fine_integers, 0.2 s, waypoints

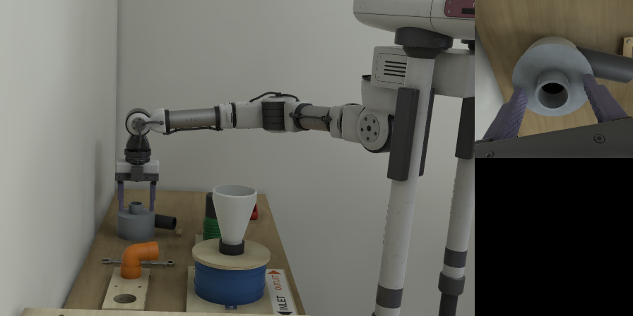R 854 170 80, 0 0 -100, -67 -74 0, 68. Base. Camera -445 1317 613, 63 -75 -22, -76 -65 6
85368,16951,8028,-29325,11261,22,6798,0,0,0

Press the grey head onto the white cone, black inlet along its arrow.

85362,16943,7428,-29244,11231,-3,2798,-4,-1,0
